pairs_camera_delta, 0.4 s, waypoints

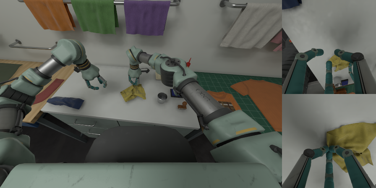R -43 -82 732, -1 62 79, -44 71 -55, 0, tips 0 -9 146, 7 4 147, -7 5 147. L -253 -55 589, 15 54 83, -22 -80 56, 34, tips 0 25 147, 22 -12 146, -22 -12 147. Base. Head 0 52. Camera 974, 0 -62 -79

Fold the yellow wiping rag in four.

R: position x=+0 y=+0 z=+0 grip=+10 thumb thumb_x=+0 thumb_y=+16 thumb_z=-9 index index_x=-20 index_y=-11 index_z=-14 middle middle_x=+21 middle_y=-13 middle_z=-16 | L: position x=+59 y=+20 z=+27 rotation rx=+0.4 ry=+0.2 rz=-6.6 grip=+1 thumb thumb_x=+0 thumb_y=+0 thumb_z=+0 index index_x=+0 index_y=+0 index_z=+0 middle middle_x=-1 middle_y=-1 middle_z=+0 | base forward=+0 left=+0 turn_left=+0.0
